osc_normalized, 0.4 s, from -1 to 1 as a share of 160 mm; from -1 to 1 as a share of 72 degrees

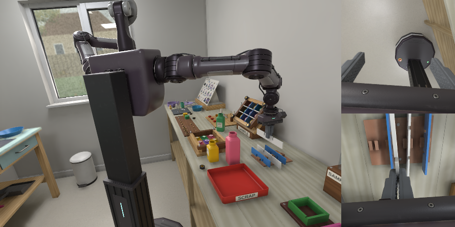R 344 -608 119, 0 -1 -100, -55 83 -1, 3. L 442 256 406, 0 0 -100, 0 -100 0, 110. Base. Camera -612 -507 552, 86 41 -30, 40 -91 -10

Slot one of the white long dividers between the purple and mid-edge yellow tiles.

[0.132, 0.678, 0.019, -0.004, 0.000, -0.007, 1.00, 0.004, 0.000, -0.001, 0.000, 0.000, 0.000, -1.00, 0.000, 0.000, 0.000]
